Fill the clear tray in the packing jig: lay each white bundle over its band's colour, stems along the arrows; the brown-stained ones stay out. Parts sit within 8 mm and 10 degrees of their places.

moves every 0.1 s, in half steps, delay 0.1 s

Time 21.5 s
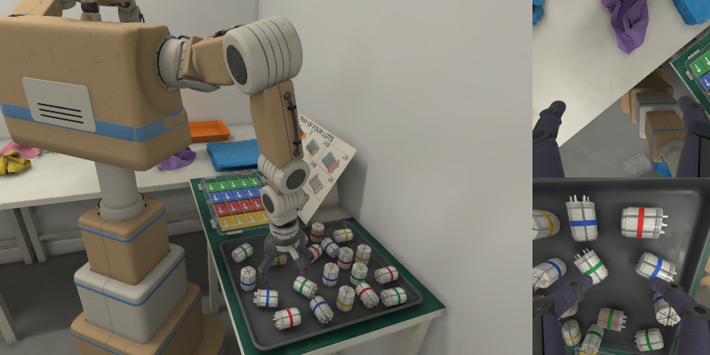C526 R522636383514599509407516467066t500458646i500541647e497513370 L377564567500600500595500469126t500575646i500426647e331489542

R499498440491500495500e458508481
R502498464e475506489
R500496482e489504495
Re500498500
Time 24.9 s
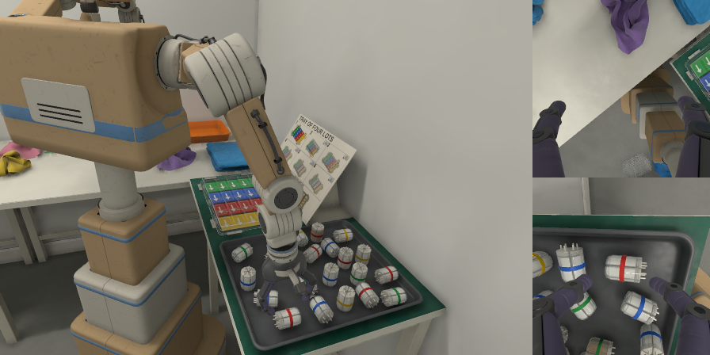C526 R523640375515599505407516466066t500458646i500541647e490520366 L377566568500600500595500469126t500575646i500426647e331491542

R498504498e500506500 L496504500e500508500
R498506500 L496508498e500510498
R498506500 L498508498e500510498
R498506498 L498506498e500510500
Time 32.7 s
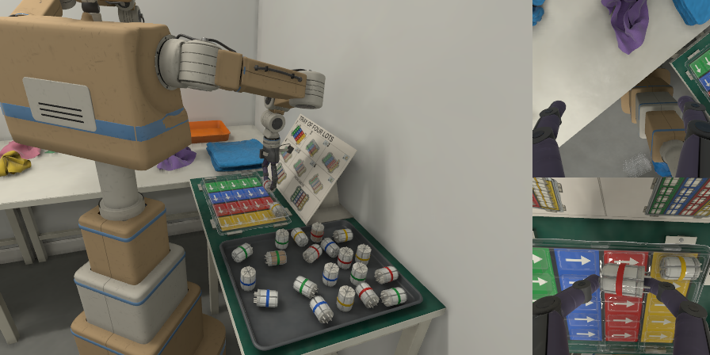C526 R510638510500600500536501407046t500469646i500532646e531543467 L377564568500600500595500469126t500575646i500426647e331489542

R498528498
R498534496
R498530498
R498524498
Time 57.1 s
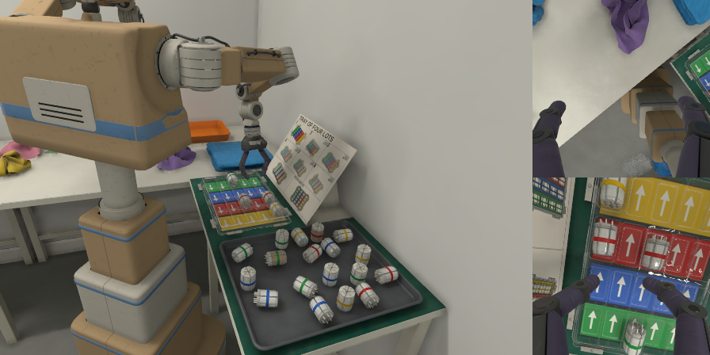C526 R502632511514597480416501446050t500467646i500533647e515531490 L377564568500600500595500469126t500575646i500426647e331489542

R588498405481482488500
R588498405482482486500
R586498406482482486500
R586498406482482486500
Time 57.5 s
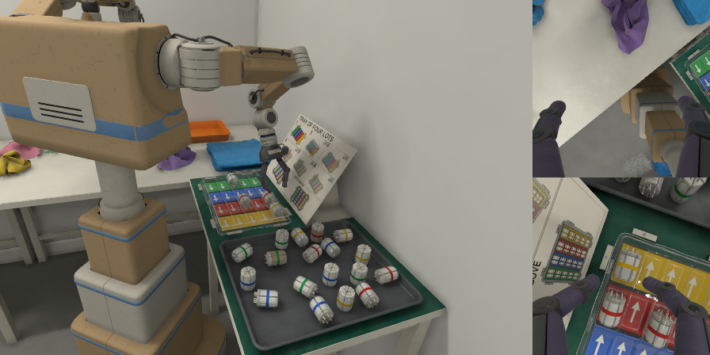C526 R521632490526592470424500435050t500467646i500533647e525531480 L377564568500600500595500469126t500575646i500426647e331489542

R586498406484482486500e528498463
R584498406486482483500e527502459
R584498406486482483500e529512450
R586498406486482483500
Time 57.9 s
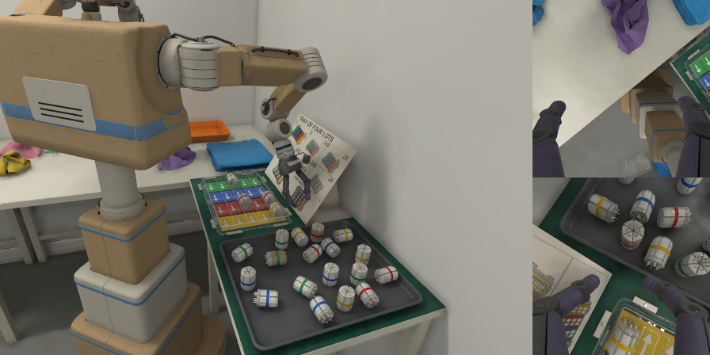C526 R541632469540584464434500425050t500467646i500533647e532531469 L377564568500600500595500469126t500575646i500426647e331489542

R588498403486482482500
R584498406488482481500
R584498406488482481500e523524423
R580500410490482481500e521532405
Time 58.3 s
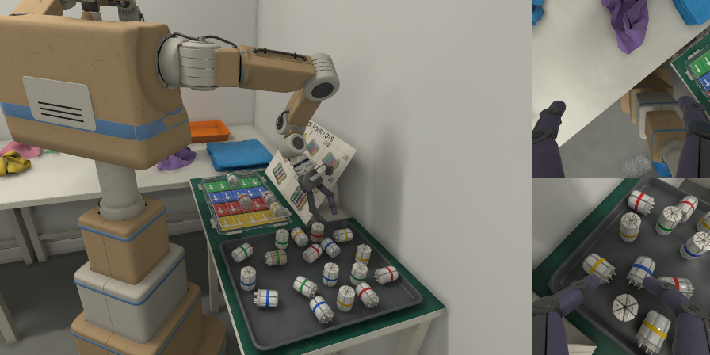C526 R560632449555575462444499417050t500467646i500533647e538534454 L377564568500600500595500469126t500575646i500426647e331489542

R573502419492484483500e514526412
R557506435494488487500e506518433
R536508460497492490500e501516458
R520508478499494494500
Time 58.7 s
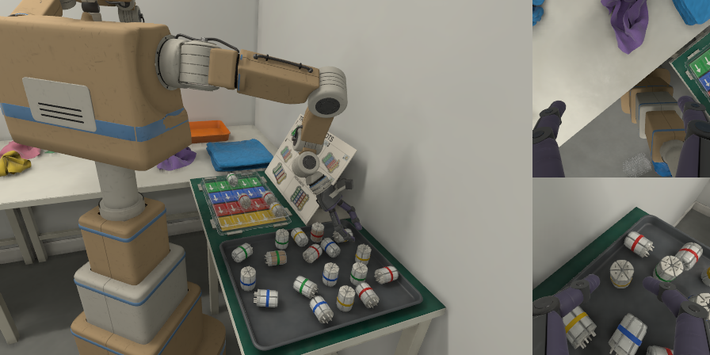C526 R573634435565567464452499412050t500467646i500533647e540539439 L377564568500600500595500469126t500575646i500426647e331489542

R507506491500496496500
R500500498
hold
hold
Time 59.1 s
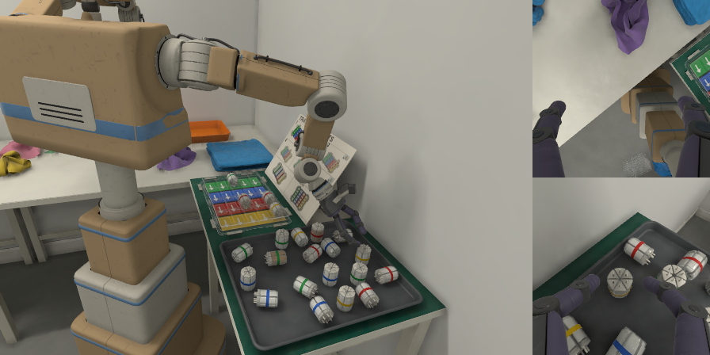C526 R575635434566566465453500412050t500467646i500533647e539539438 L377564568500600500595500469126t500575646i500426647e331489542

hold
hold
R496496500
R494496503
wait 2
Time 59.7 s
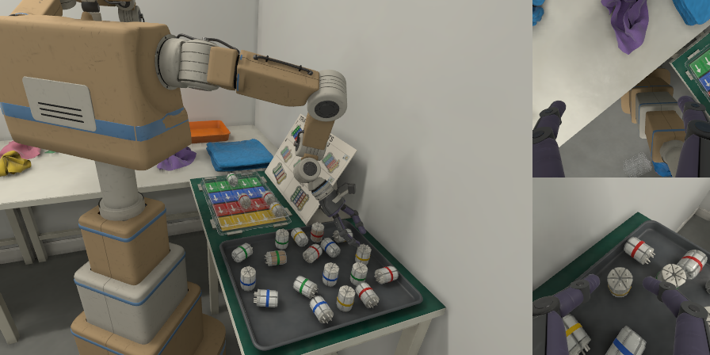C526 R574635434566566465453500412050t500467646i500533647e539539438 L377564568500600500595500469126t500575646i500426647e331489542

hold
R500506498
R504516498
R507528495e496520502
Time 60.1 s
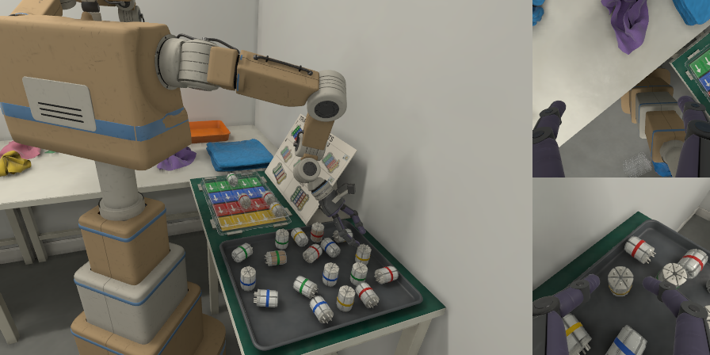C526 R575637434566566465453500412050t500467646i500533647e539541439 L377564568500600500595500469126t500575646i500426647e331489542

R509534493e494528499
R507532493e494524501
R506524495e494520503
R504514496
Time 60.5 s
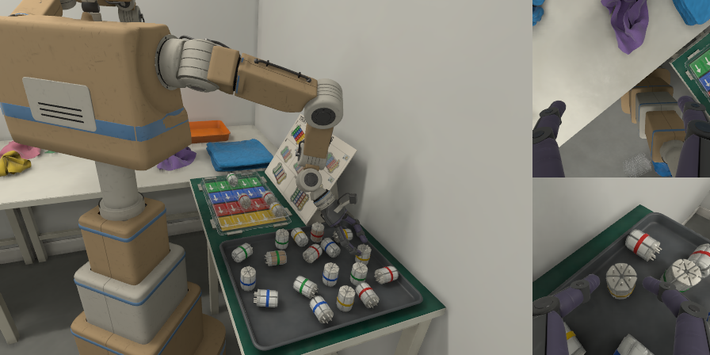C526 R577644433566566464453500412050t500467646i500533647e538546440 L377564568500600500595500469126t500575646i500426647e331489542

R502508496
hold
hold
hold
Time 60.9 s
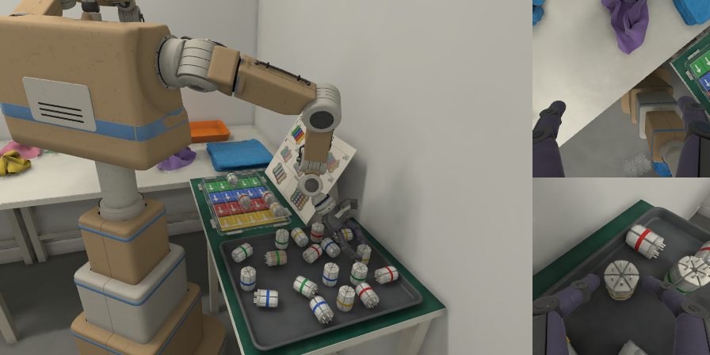C526 R578646432566566465453500412050t500467646i500533647e538547440 L377564568500600500595500469126t500575646i500426647e331489542

hold
Rt500505500i500495500
hold
Rt500505500i500495500
Rt500505500i500495500
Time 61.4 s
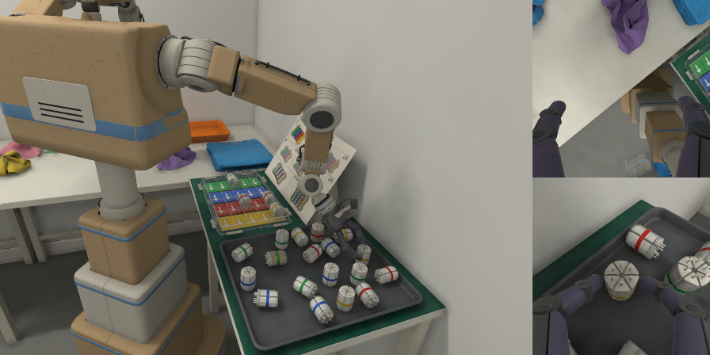C526 R578646432566566465453500412041t500471646i500529647e538547439 L377564568500600500595500469126t500575646i500426647e331489542

Rt500505500i500495500
Rt500505500i500495500
Rt500503499i500495498
Rt500507497i500488496
Rt500511496i500482494
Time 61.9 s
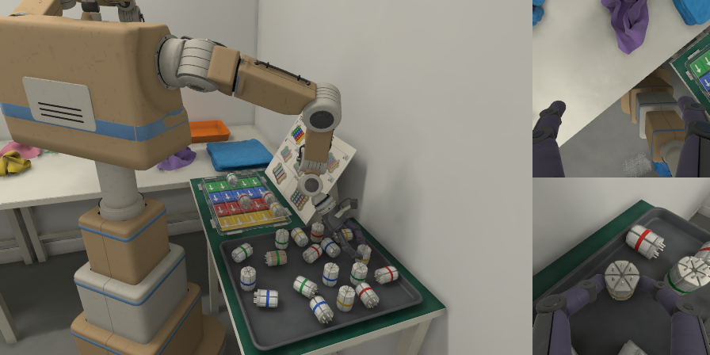C526 R578646432566566465453500412034t500474646i500526646e538547439 L377564568500600500595500469126t500575646i500426647e331489542

Rt500512496i500482494
R498494500
R496480500
R494460501500502500500
R486432504503504506500
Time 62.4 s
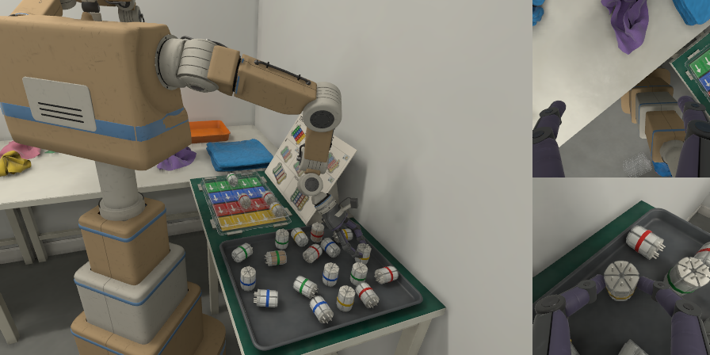C526 R577642433566566464453500412033t500475646i500525646e538544438 L377564568500600500595500469126t500575646i500426647e331489542

R473414513507508511500
R447428528515514522500
R420452543520520532500
R409474551522524536500
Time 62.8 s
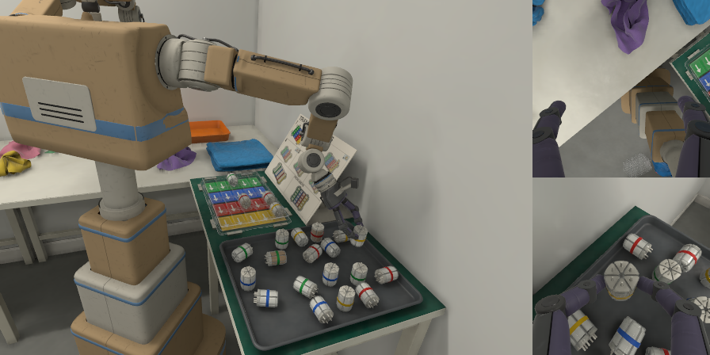C526 R566628439551579467445501417033t500475646i500525646e540534428 L377564568500600500595500469126t500575646i500426647e331489542

R405486553524526537500
R403492553528526537500
R403494551530526537500
R403496551534526536500
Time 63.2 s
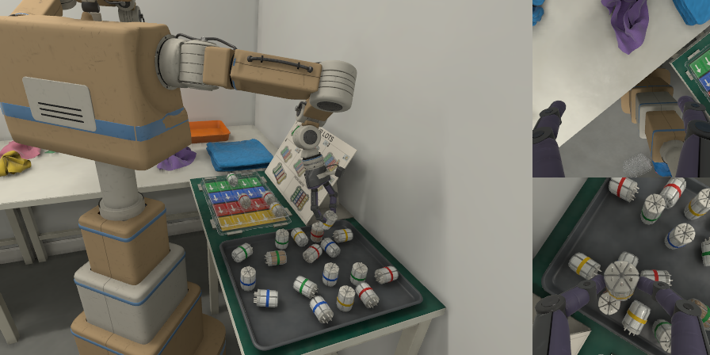C526 R548627449527593476432501427033t500475646i500525646e540531424 L377564568500600500595500469126t500575646i500426647e331489542

R405496551536524534500
R403496551536524532500
R401498552538526532500
R401500552540526530500
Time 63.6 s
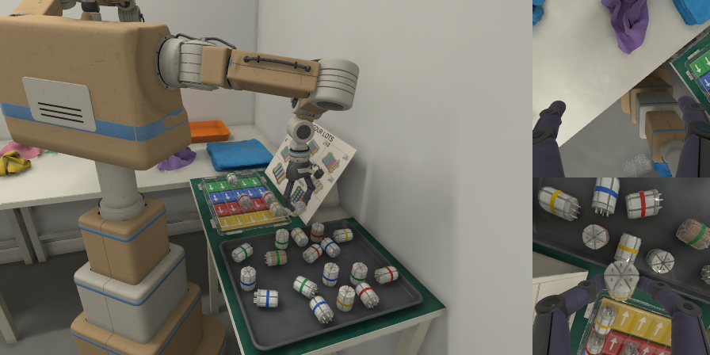C526 R525627463499600502418501442033t500475646i500525646e538529417 L377564568500600500595500469126t500575646i500426647e331489542

R399502552541524527500
R399506550543524525500
R405514547543524523500
R426526537534518518500
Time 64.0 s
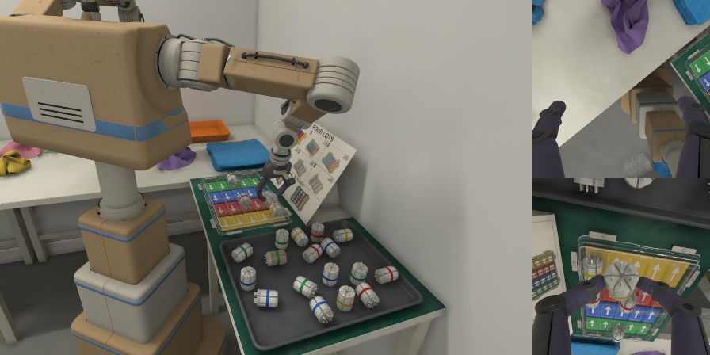C526 R507629473486595529410501456033t500475646i500525646e537530413 L377564568500600500595500469126t500575646i500426647e331489542

R449536526526514513500
R471534513517508506500
R488526501
hold
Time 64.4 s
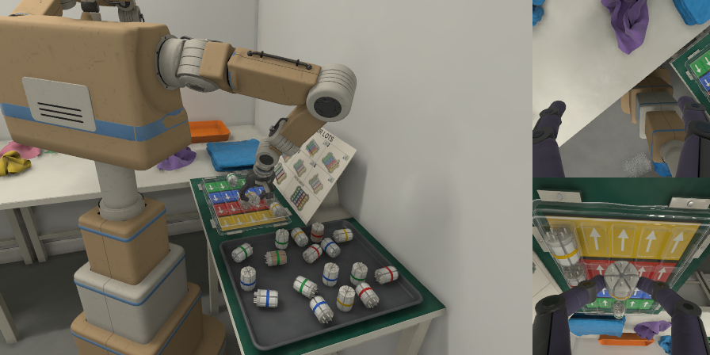C526 R497637478483588544407500464033t500475646i500525646e538535418 L377564568500600500595500469126t500575646i500426647e331489542

R496502496
hold
hold
R498506500
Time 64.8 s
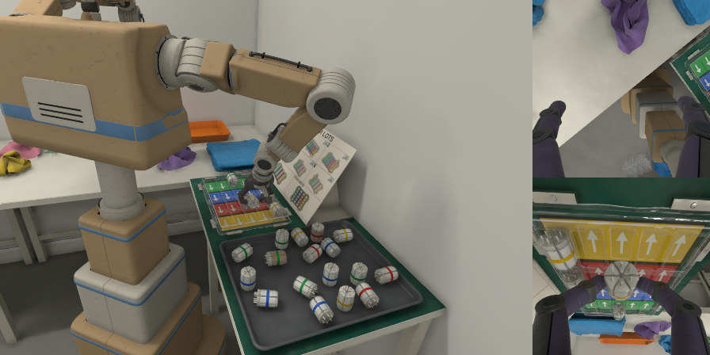C526 R497637478483588545407500464033t500475646i500525646e538535419 L377564568500600500595500469126t500575646i500426647e331489542

R498518500
R498528498
R498534498
R498530498
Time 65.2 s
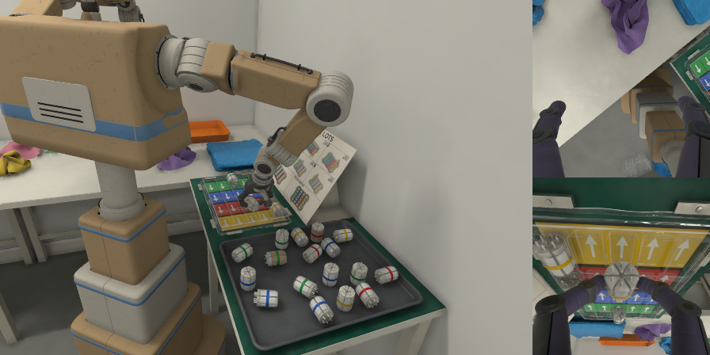C526 R497643478483588545407500464033t500475646i500525646e538539423 L377564568500600500595500469126t500575646i500426647e331489542

R498522498
R498514498500502500500
R498508498
hold
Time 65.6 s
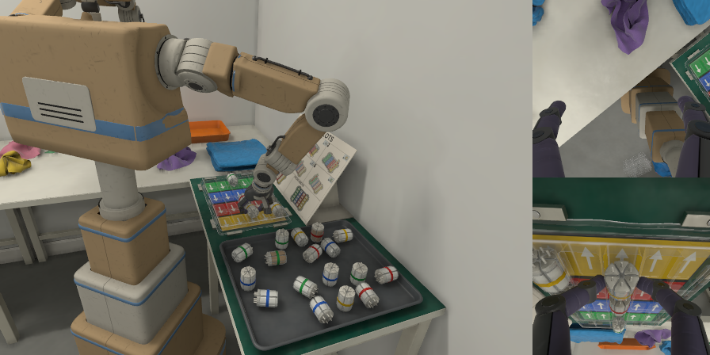C526 R497648478483588545407500464033t500475646i500525646e538542425 L377564568500600500595500469126t500575646i500426647e331489542

hold
hold
Rt500506498i500491498
R500498496t500499500i500499500
Rt500498500i500502500
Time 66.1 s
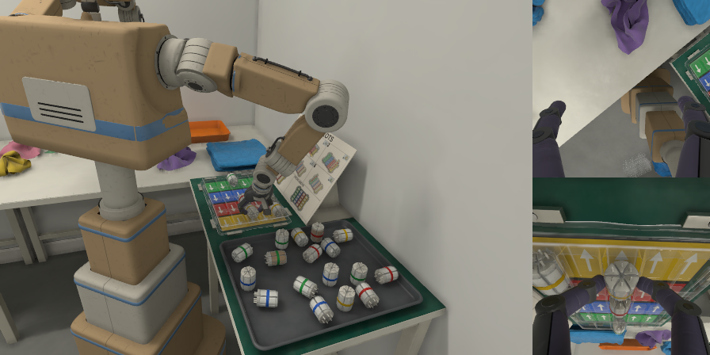C526 R497648478483588545407500464035t500474646i500525646e538542425 L377564568500600500595500469126t500575646i500426647e331489542

R498492496t500496500i500504500
R498476498t500494500i500507500
R503460494496500498500i500506500
R523448471483504494500
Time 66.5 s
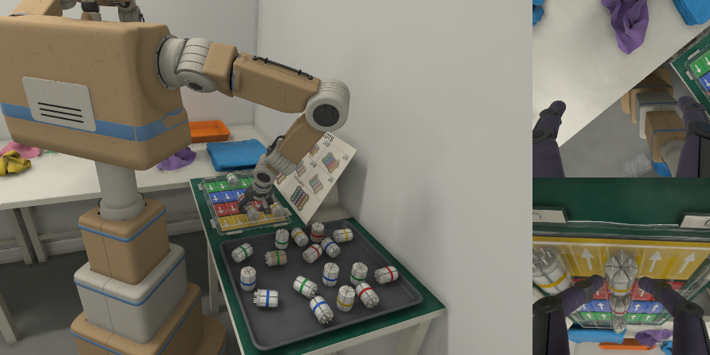C526 R498644477483588544407500464047t500468646i500531646e538539422 L377564568500600500595500469126t500575646i500426647e331489542

R544444449469506490500
R558460431456508485500
R571476419450510482500
R577488417448512482500
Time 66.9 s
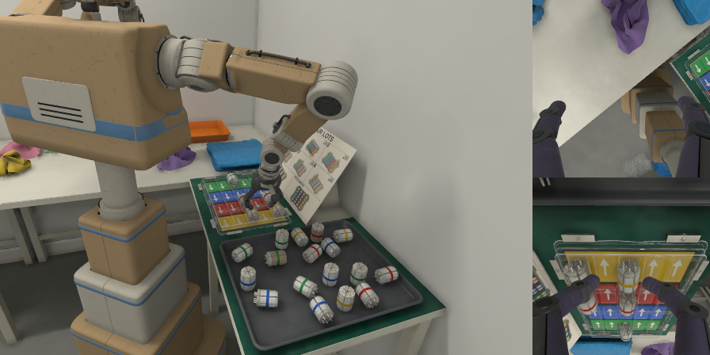C526 R508636465492597522405500469049t500467646i500533646e538530414 L377564568500600500595500469126t500575646i500426647e331489542

R577494417446512484500
R577498417444512484500
R575498419444512486500
R573498419444512486500
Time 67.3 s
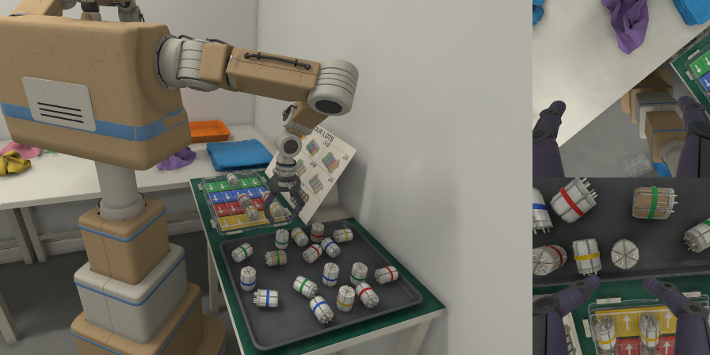C526 R527635444504598480402499478049t500467646i500533646e539532421 L377564568500600500595500469126t500575646i500426647e331489542

R573500417442512487500
R573500417442512489500e503530578
R569500420445510490500e499526583
R564498430453508491500e495528579
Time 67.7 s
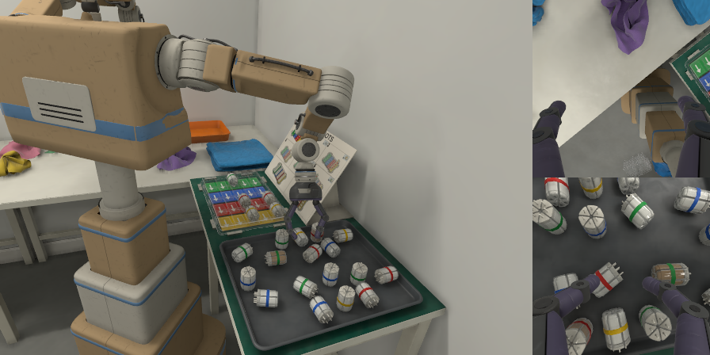C526 R541635428507584446401499487049t500467646i500533646e540537434 L377564568500600500595500469126t500575646i500426647e331489542

R554498443461506492500e490532568
R536498460473504495500
R519498476483502496500
R509496487
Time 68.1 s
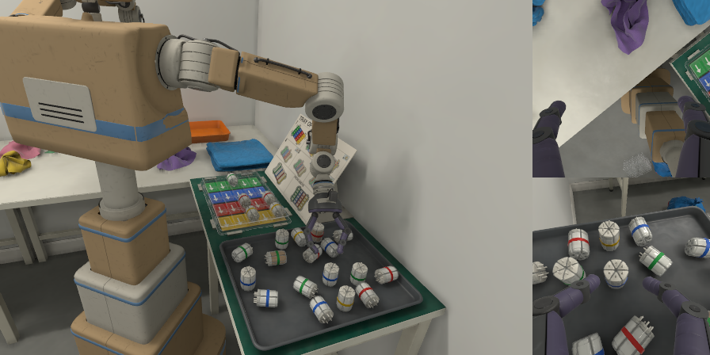C526 R551635417506568427400499491049t500467646i500533646e538543444 L377564568500600500595500469126t500575646i500426647e331489542

R502496496498500498500
hold
R498498498
hold
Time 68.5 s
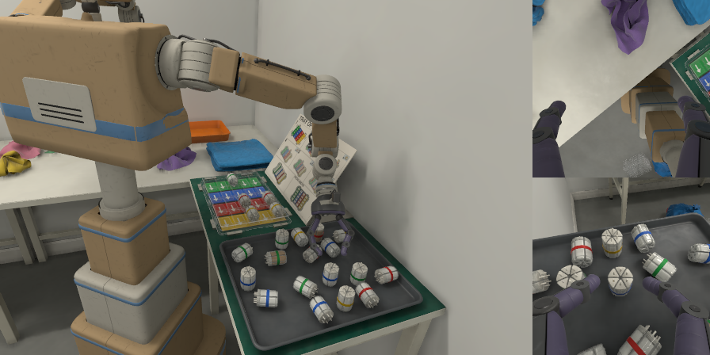C526 R552635416506566425400500492049t500467646i500533646e538543445 L377564568500600500595500469126t500575646i500426647e331489542

hold
R498506496
R499518492
R499528488
R498534486
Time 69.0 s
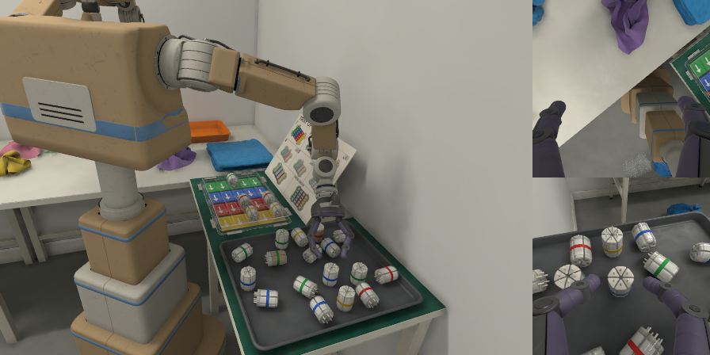C526 R553638415506566425400500492049t500467646i500533646e537546446 L377564568500600500595500469126t500575646i500426647e331489542

R498532486500500500500
R499526488
R497516492
R498508496
